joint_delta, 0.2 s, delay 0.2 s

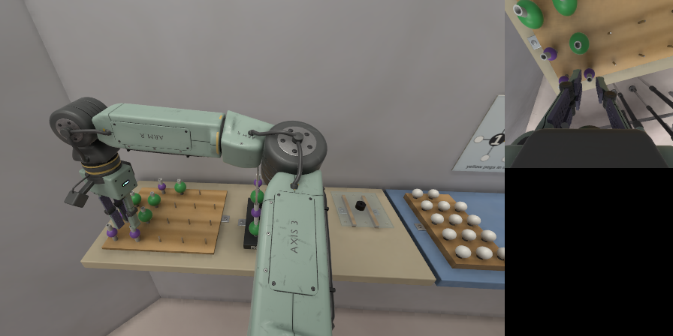R joints 10 109 -82 100 -70 95 -73, 589 333 87, 0 0 -100, -26 -96 0, 24. Torso joints 605. Camera 243 8 501, 81 8 -58, 9 -100 0

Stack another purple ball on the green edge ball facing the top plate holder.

R501497497504496495501500
